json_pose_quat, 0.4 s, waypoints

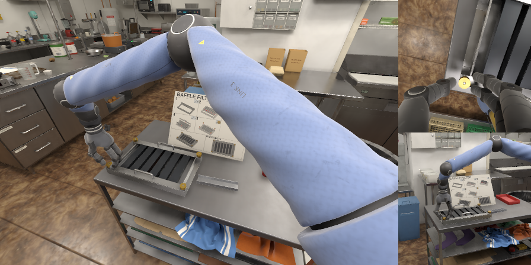R 762 305 63, 0 0 -100, -30 -95 0, 32, tips 0 -29 176, 15 27 178, -15 25 178. Head -9 35. Camera 144 -14 634, 80 -12 -58, -15 -99 0
{"arm": {"position": [0.762, 0.305, 0.063], "rotation": [0.000, 0.988, -0.153, -0.002], "gripper": 0.032, "thumb": [0.000, -0.029, 0.176], "index": [0.015, 0.027, 0.178], "middle": [-0.015, 0.025, 0.178]}, "head": [-0.154, 0.617]}

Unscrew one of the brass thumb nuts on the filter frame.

{"arm": {"position": [0.762, 0.306, 0.063], "rotation": [0.002, 0.836, -0.549, -0.002], "gripper": 0.030, "thumb": [0.000, -0.027, 0.176]}}
